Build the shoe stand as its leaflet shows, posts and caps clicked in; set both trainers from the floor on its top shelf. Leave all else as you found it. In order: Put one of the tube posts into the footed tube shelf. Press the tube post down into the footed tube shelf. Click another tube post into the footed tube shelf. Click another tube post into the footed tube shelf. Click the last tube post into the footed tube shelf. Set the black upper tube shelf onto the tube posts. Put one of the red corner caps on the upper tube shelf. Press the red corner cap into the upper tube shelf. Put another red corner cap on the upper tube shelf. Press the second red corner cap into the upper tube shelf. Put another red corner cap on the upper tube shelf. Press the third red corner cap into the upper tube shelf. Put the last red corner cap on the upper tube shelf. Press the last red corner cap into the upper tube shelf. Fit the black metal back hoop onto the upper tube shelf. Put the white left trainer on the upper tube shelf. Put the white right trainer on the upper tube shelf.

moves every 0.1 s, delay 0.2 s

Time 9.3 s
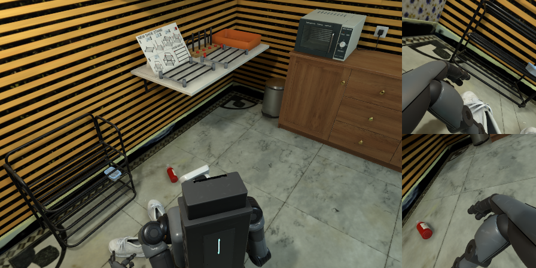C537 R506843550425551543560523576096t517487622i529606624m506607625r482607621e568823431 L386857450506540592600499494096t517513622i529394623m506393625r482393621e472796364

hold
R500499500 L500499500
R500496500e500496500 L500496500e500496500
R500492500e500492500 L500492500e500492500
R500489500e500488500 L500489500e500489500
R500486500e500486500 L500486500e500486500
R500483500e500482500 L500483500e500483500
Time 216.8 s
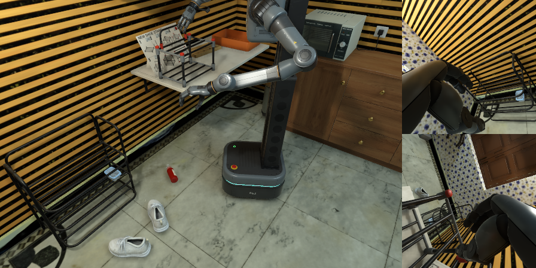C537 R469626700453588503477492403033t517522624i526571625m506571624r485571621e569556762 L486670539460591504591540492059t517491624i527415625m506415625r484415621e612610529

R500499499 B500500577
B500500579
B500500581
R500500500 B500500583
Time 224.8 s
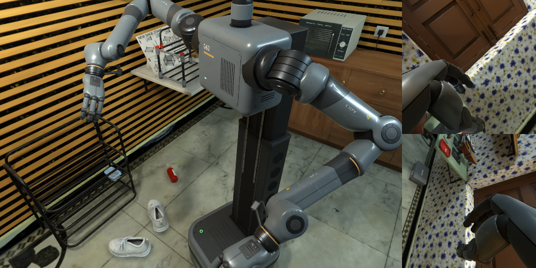C537 R401626456459588476536492407033t517522624i526571625m506571624r485571621e448556563 L507670332465591480579540545059t517491624i527415625m506415625r484415621e616611396

R501499501500501500500 B511499415
B511499415
B511499416
R500500500 B511499418
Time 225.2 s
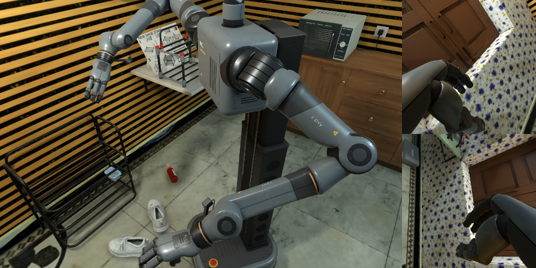C537 R397626491454588488511492401033t517522624i526571625m506571624r485571621e471556582 L466670344461591490588540523059t517491624i527415625m506415625r484415621e589611377

B511499420
B510499423
B510499425
B509499428
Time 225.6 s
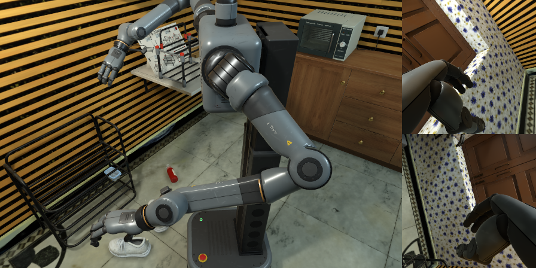C537 R401626525453588500485492401033t517522624i526571625m506571624r485571621e496556594 L432670365460591500591540500059t517491624i527415625m506415625r484415621e558611366

B509499431
B508499436
R500500499 B508499440
L501500499 B508499444
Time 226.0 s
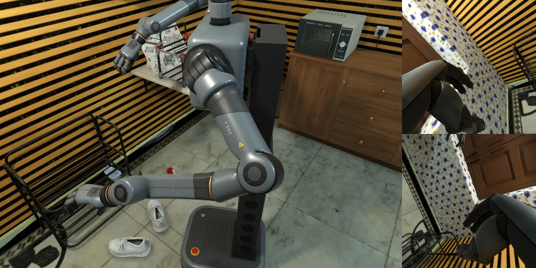C537 R413626553454588510464492407033t517522624i526571625m506571624r485571621e520556600 L407670390461591509589540480059t517491624i527415625m506415625r484415621e530611363

B507499448
B506499453
R500500500 B505499458
B505499463
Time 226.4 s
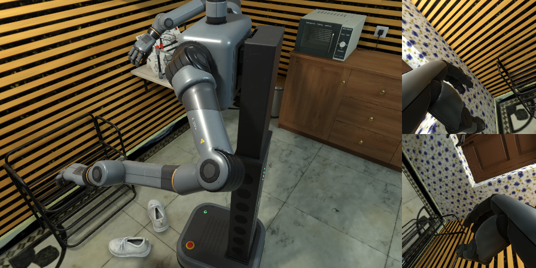C537 R425626572456588518448492415033t517522624i526571625m506571624r485571621e539556600 L391670413463591516584540465059t517491624i527415625m506415625r484415621e508611365

B504499469
L500500499 B503499475
R499500499500499500500 B502499480
B502499485
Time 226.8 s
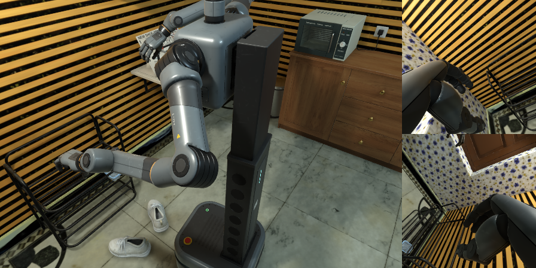C537 R436626584459588523438492422033t517522624i526571625m506571624r485571621e552556598 L383670430465591520580540455059t517491624i527415625m506415625r484415621e494611369

B501499491
L500500499
hold
hold
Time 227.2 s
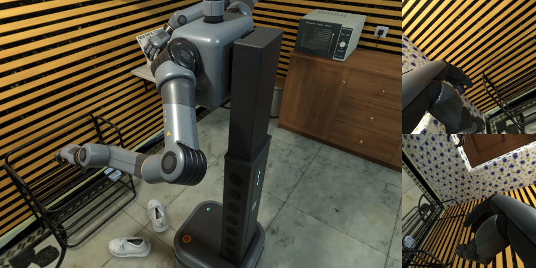C537 R440626588460588524435491424033t517522624i526571625m506571624r485571621e557556597 L381670437466591522577540451059t517491624i527415625m506415625r484415621e488611371

hold
hold
B500500500
Lt500503500i500496499m500498500
Lt499515499i502482496m500489498r500495499
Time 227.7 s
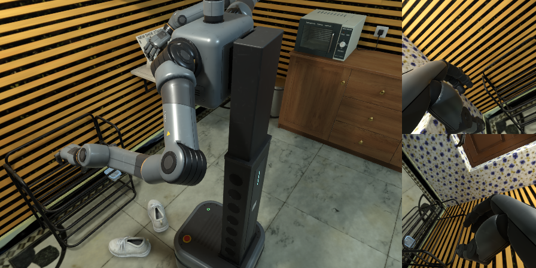C537 R440626588460588525435492424033t517522624i526571625m506571624r485571621e557556597 L381670437466591522577540451059t517491624i527415625m506415625r484415621e489611371

Lt500531494i503467489m500478495r498483497
Lt500539485i504463485m500462487r497470492
Lt501530484i503472485m500465484r496462485
Lt500516488m500477488
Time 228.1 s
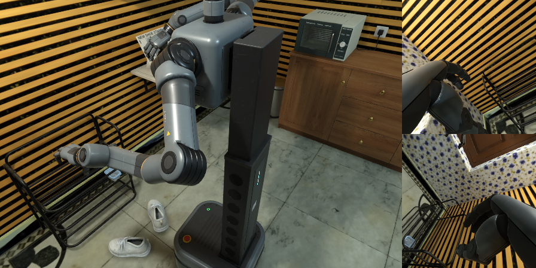C537 R440626588460588525435492424033t517522624i526571625m506571624r485571621e557556597 L381670437466591522577540451096t516513622i529391619m506399622r483404620e489611371

Lt500506494r498484490
Lm500497498
hold
Rt499497500i500505500m500501500
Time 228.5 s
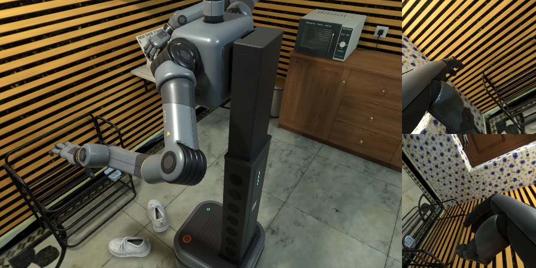C537 R440626588460588525435492424033t517522624i526571625m506571624r485571621e557556597 L381670437466591522577540451096t517536607i532370606m506370608r480370605e489611371

Rt499481501i502523498m500514500r499507500
Rt499460496i504540493m500533497r498520500
Rt500451487i505546486m500549488r496540494
Rt501460482i504537483m500542485r496546487
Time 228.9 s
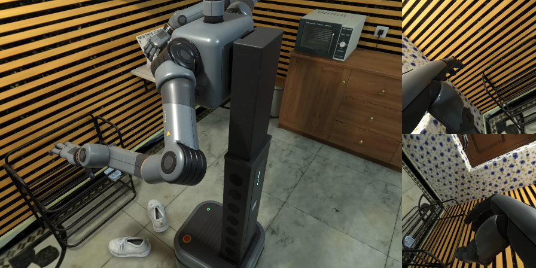C537 R440626588460588525435492424054t516512625i527585624m506579625r485575621e557556597 L381670437466591522577540451096t517537607i532370606m506369608r479369604e489611371

Rt501477486r496539483
Rt500486490m500513492
hold
hold
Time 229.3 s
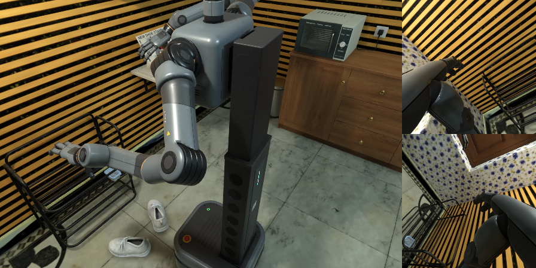C537 R440626588460588525435492424096t518474616i532629607m506626611r480626608e557556597 L381670437466591522577540451096t517537607i532370606m506369608r479369604e489611371

Rt500498497
Rt500501500i500499501m500499501r500499501 Lt500499500i500502501m500501501r500502501
R499506496500501500500t500505505i499493506m500493506r501493506 L501502503499502500500t500494504i499507506m500507506r501507506
R497514490500502499500t500510509i499488510m500488510r501488510 L503505508497504501500t500491509i499512510m500512510r501512510
R495522484500504499500t500511508i499492506m500493505r501493505 L505509513496507502500t500488509i499511509m500512509r501511509
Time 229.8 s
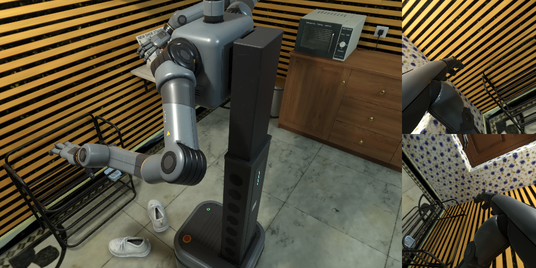C537 R440626588460588525435492424096t517464607i532629607m506630608r480630605e557556597 L381670437466591522577540451096t517536607i532371607m506370608r480370605e489611371

R493528479500505499500t499515508i500491504m500495502r501494504 L506512517494510502500t500490507i500504502m500503501r501506505
R492532475500505499500t500500501i500497502m500497502r500497502e487534509 L506514521493512502500t500501500i500502502m500502501r500502501
R492534473500506500500t500498500i500498502m500497503r500497503 L507516524493513502500t500499500i500502501m500501501r500501501
R492536473500507500500t500496498 L508516525492513503500
